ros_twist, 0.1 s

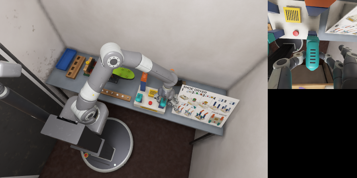R 326 -458 241, -17 -5 -98, 0 -100 5, 37, tips 0 -31 175, 30 95 176, 0 29 178, -30 95 176. Base. Camera -163 -384 1368, 42 13 -90, 29 -96 -1

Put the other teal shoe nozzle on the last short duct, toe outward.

twist: {linear: {x: -0.001, y: 0.004, z: -0.038}, angular: {x: 0.00, y: 0.00, z: 0.00}}
gripper: {position: 0.022}
thumb: {thumb_x: 0.000, thumb_y: 0.000, thumb_z: 0.000}
index: {index_x: 0.000, index_y: 0.000, index_z: 0.000}
middle: {middle_x: 0.000, middle_y: 0.000, middle_z: 0.000}
ring: {ring_x: 0.000, ring_y: 0.000, ring_z: 0.000}
cmd_vel: {linear: {x: 0.000, y: 0.000}, angular: {z: 0.00}}
